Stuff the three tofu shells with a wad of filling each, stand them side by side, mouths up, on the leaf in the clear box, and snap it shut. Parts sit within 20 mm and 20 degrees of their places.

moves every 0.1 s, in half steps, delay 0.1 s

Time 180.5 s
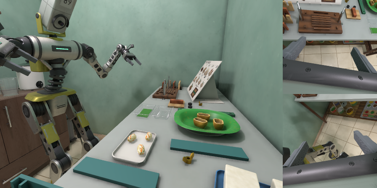C513 R391505397563559550533538413110e308525379 L492508552564565460448499415110e410526582

hold
B503500502
B511500506
B523500511
B535500516
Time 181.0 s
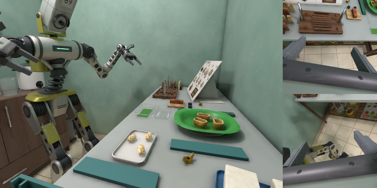C513 R396504396562559551535537414110e314525376 L495508552565565461449499414110e412527581

B544501520
B552501524
B558502528
B562502530
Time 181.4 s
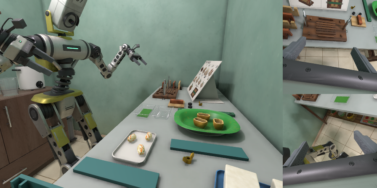C513 R422505388558559555541537417110e342525363 L510508551568565466455499410110e425527574

L500502502 B564502531
B564502531
L500500500 B562502530
B559501528
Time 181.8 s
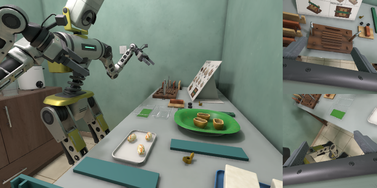C513 R457505382553560561548538421110e379525349 L528508553571565472464499407110e441527567

B553501525
R500500500 B545501522
B535501518
B525500513
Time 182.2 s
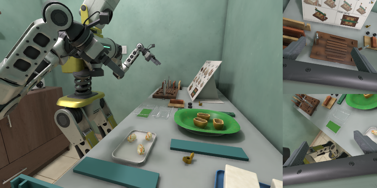C513 R480505379549560564553538424110e401525342 L540508554572565477470499405110e451527564

B514500507
hold
R496498501
hold
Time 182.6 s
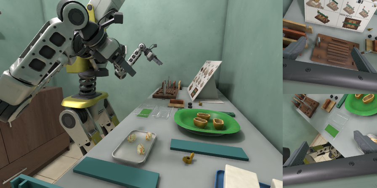C513 R486504379548559565555537425110e411525339 L543508555573565478472499404110e456527562

L502500498
hold
hold
R501512494494496501500
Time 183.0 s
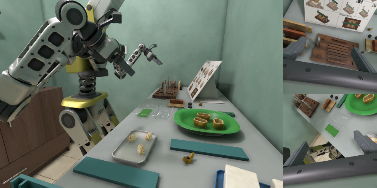C513 R486504379548559565555537425110e411525340 L543508555573565478472499404110e455527562

R503528485488488502460
R507552472479480506460
R508574460469474506460
R507584456465472507462
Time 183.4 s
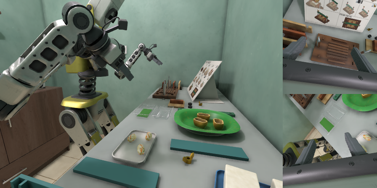C513 R487515373537571560564528428058e411522337 L543508555573565478472499404110e456527562

R507586456462472506500
R510588457462474504500
R510590457464476503500
R508588460465478501500
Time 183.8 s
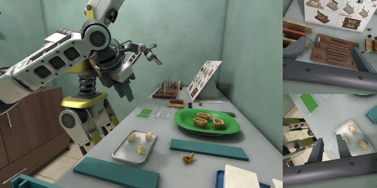C513 R489535364523587544577512437031e411518335 L543508555573565478472499404110e456527562

R507580462467482500500
R504560471475486499500
R503540483484492499500
R503520493492496500500
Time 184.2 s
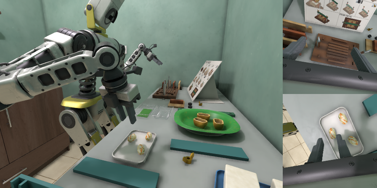C513 R490549357519594530584501445031e411517334 L543508555573565478472499404110e456527562

R502504498
hold
hold
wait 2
R503512504
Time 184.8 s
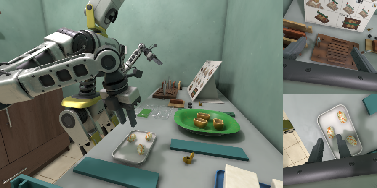C513 R490550357518594529584500446031e411516334 L543508555573565478472499404110e456527562

R506526507
R511544512
R511554516
R509546514
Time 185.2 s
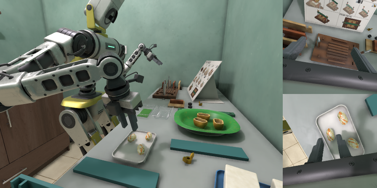C513 R492557359518594529584500446031e411519335 L543508555573565478472499404110e456527562

R506530509
R503518505
R503510504
hold
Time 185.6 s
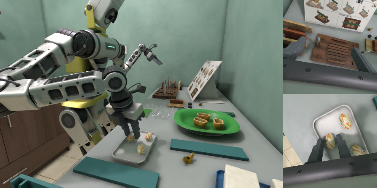C513 R493563361518594529584500446031e412520336 L543508555573565478472499404110e456527562

hold
R500500500500498500487
hold
R500500498500500500500
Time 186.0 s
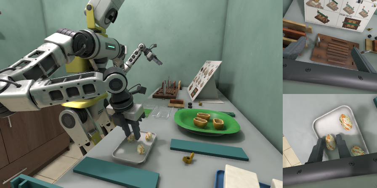C513 R493564361518594529584500447021e412520336 L543508555573565478472499404110e456527562

hold
hold
hold
R500484500
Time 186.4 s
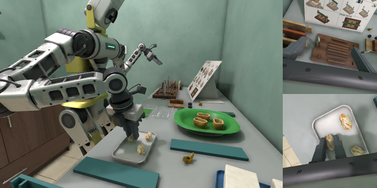C513 R493564361518594529584500446019e412520336 L543508555573565478472499404110e456527562

R500462502
R505436503500502500500
R512420508500508500500
R537428523502522500500
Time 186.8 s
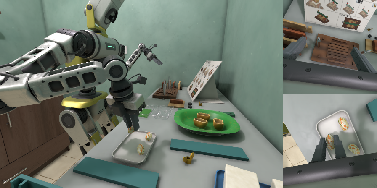C513 R495551362519594528583500444019e415516332 L543508555573565478472499404110e456527562

R563448538502536500500
R579472547502544498500e590526502
R584488552504548497500e599550523
R588494553504550497500e606554538
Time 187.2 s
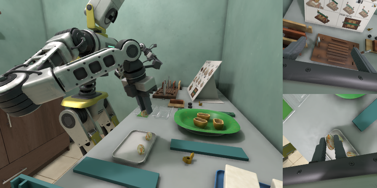C513 R510544372528593522561500421019e434521333 L543508555573565478472499404110e456526562

R590496551501550496500e605548546
R588496553501550496500e602536551
R586500554501550496500e597514546
R586504554501550496500e592496541
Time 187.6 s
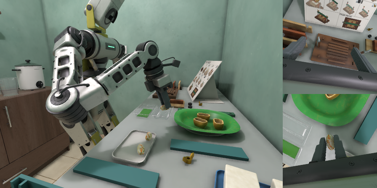C513 R530543383537592511528500404019e458528343 L543508555573565478472499404110e456526562

R584506552501550496500e591482537
R584508552501548496500e589470537
R584510550501548496500e588462541
R581510549501548496500e585456546
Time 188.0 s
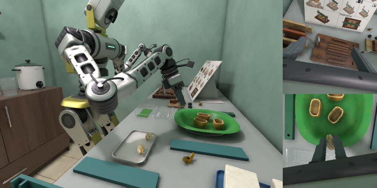C513 R549545395540591496491500400019e478522352 L543508555573565478472499404110e456527562

R577510546499544496500e577454550
R558508535500534498500e558460543
R537506521502522498500e533478532
R518506509502510500500
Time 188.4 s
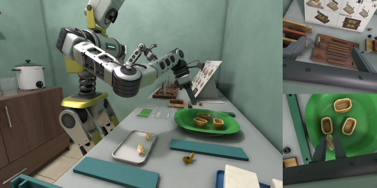C513 R561546403540591485466499406019e490515360 L543508555573565478472499404110e456527563

hold
hold
hold
hold
R511508496500502500500
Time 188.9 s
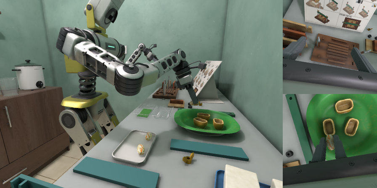C513 R563547403539591485464500407019e491514362 L543508555573565478472499404110e456526562

R525516491500504500500
R538530486500506500500
R545542483500508498500
R533540489
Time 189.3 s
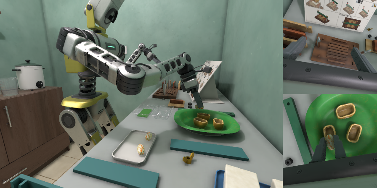C513 R570553400539591483460500408019e493514366 L543508555573565478472499404110e456526562

R515530495
R506518499
R502510498500500500509
R502506500
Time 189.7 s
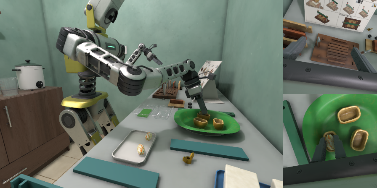C513 R572558400539590483460500409024e493515367 L543508555573565478472499404110e456526562

R500502500
hold
hold
hold
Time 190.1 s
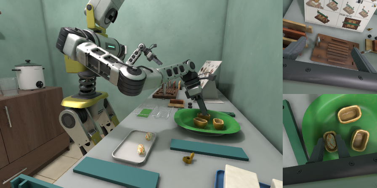C513 R572558400539590483460500409028e493516367 L543508555573565478472499404110e456526562

R500484498
R495466497
R475450487502498500500
R452446473502496502500
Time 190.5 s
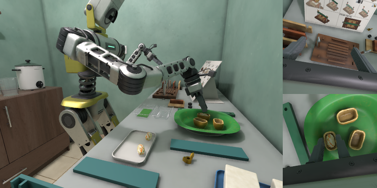C513 R571553399539590483460500408028e493514366 L543508555573565478472499404110e456526562

R431464461501496504500
R416484456501494504519
R409496453501494504500
R408500451501494504500
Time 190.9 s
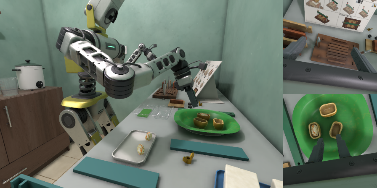C513 R555546390538591485464500407045e485514353 L543508555573565478472499404110e456526562

R410502451501494506500
R410504451501494506500
R408508451501492504500
R408510451501492504500
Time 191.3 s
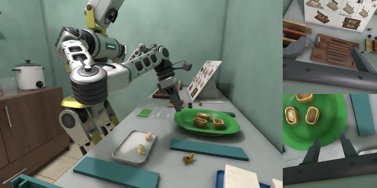C513 R536546380537592488468500405047e469514339 L543508555573565478472499404110e456526562

R410512451501494504500
R411512453501494504500
R413512454501494506500
R420512457501494506500
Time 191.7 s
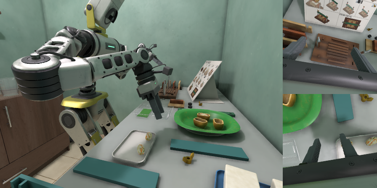C513 R513549368534593490474500404047e441504325 L543508555573565478472499404110e456526562

R438510466
R459508478500498502500
R482504489
hold
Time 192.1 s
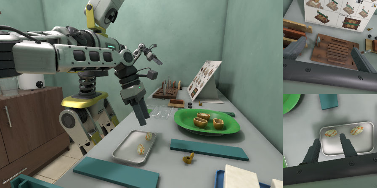C513 R504551363533594492476500403047e429494322 L543508555573565478472499404110e456526562

R500500500500500500500
hold
R502502500
R506512499
R509524496
R513540495
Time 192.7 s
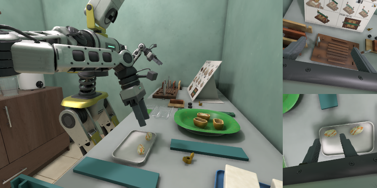C513 R504552362533594492476500403047e430496323 L543508555573565478472499404110e456526562

R518552496
R516544497
R510530498
R506516499
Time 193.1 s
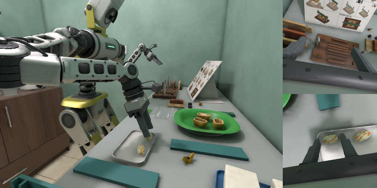C513 R508562361533594492476500403047e432501324 L543508555573565478472499404110e456526562

R504508499
hold
hold
R500500500500500500487
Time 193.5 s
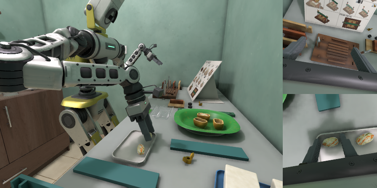C513 R508564361533594492476500403047e432502324 L543508555573565478472499404110e456526562

hold
hold
hold
hold
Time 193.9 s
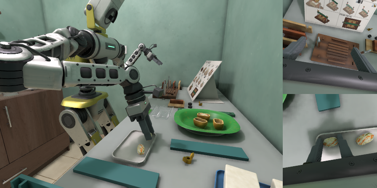C513 R508564361533594492476500403035e432502324 L543508555573565478472499404110e456526562

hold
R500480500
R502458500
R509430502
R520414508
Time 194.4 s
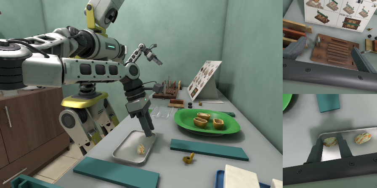C513 R509559361533594492476500403035e432501324 L543508555573565478472499404110e456526562

R551428520500502500500
R582456530500506500500
R599480537500506500500
R602492539500506500500
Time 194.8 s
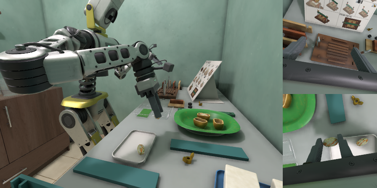C513 R522544366533594491473500404035e452508329 L543508555573565478472499404110e456526562

R602498539500506500500
R604502538
R604506538500504498500
R601510537500506498500
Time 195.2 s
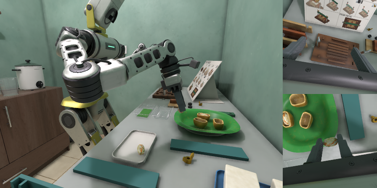C513 R542543374532594490470500405034e469512338 L543508555573565478472499404110e456526562

R601512537500506498500
R597512535500506498500
R575510526
R550506516500502498500
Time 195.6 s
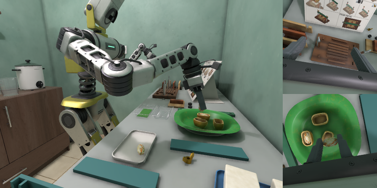C513 R564545382532594489466500406035e486511353 L543508555573565478472499404110e456526562

R526504507500502498500
hold
hold
hold
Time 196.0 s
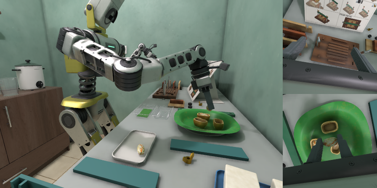C513 R571546385532594488465500406035e491509358 L543508555573565478472499404110e456526562

hold
hold
R509510496
R523520491
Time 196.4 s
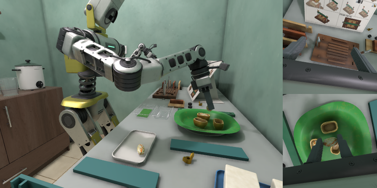C513 R571546385532594488465500406035e491510358 L543508555573565478472499404110e456526562

R534534487500498500500
R540544484
R529540490
R513528495
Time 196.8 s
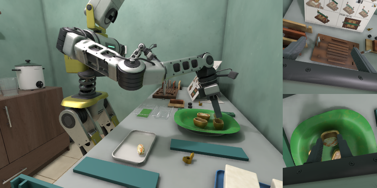C513 R579555382532594488466500406035e494510363 L543508555573565478472499404110e456526562

R505518497
R504512499500500500509
hold
hold
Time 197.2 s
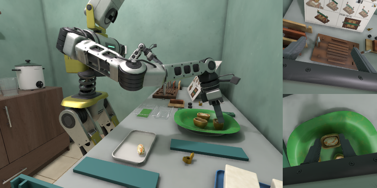C513 R580558381532594488466500406044e494511364 L543508555573565478472499404110e456526562

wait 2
R498482498
R493462495500502500500
R469446486500514498500
R438448474500528498500
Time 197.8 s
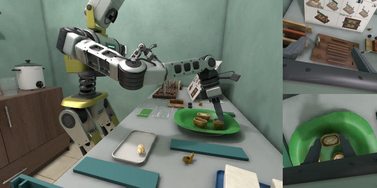C513 R578552381532594488464500407044e493509360 L543508555573565478472499404110e456526562

R415466464500536500500
R404484458500542500488
R399494455500544500500e441510441
R397498456498544500500e441496439
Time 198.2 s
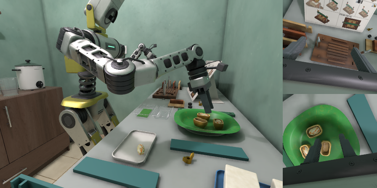C513 R559546373529593479439501421031e481511347 L543508555573565478472499404110e456527562

R397502456498544500500e441482441
R395506456500546500500e438484447
R395510456500546500500e437480452
R397512456498544500500e434482456
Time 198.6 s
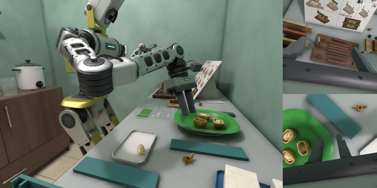C513 R537546363521593469416501445032e467508335 L543508555573565478472499404110e456527562

R397512456498544502500
R398514458498544502500
R399516457498544500500
R404514458498542500500
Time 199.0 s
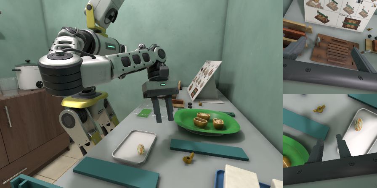C513 R517548354511592464404500471032e456506329 L543508555573565478472499404110e456526562

R424512468500534502500
R451508479500522502500
R478504490
hold
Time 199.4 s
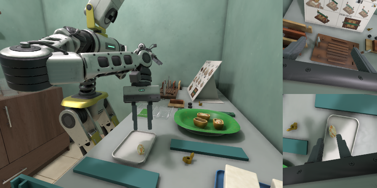C513 R500551347501592461400500497032e442502324 L543508555573565478472499404110e456526562

R500500500500500500500
hold
R500502500
R501512496
R502524489
R500538482
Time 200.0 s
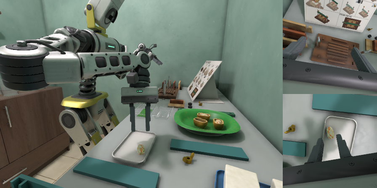C513 R500553346501592461400500497032e441502325 L543508555573565478472499404110e456526562

R500550478500498500500
R500544480
R502528487
R501516494
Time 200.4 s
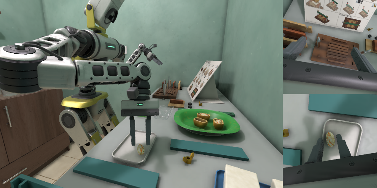C513 R500562342501592461400500496032e439503325 L543508555573565478472499404110e456526562

R502508498
hold
R500500500
R500500500500500500487
